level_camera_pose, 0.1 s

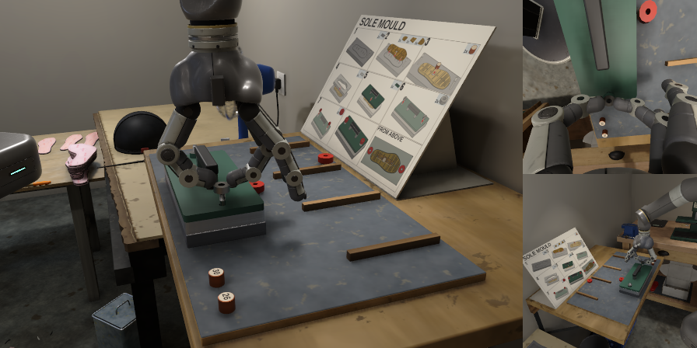R -59 243 588, 0 100 0, 99 0 12, 12, tips 0 -20 158, 30 95 176, 0 16 161, -30 95 176. Base. Camera 332, -1 36 93, 100 3 0
R485561397500600500599500512012t500500500i500500500m500500500r500500500 B500500500

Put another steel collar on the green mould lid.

R485561397500600500599500512000t500509495m500487493
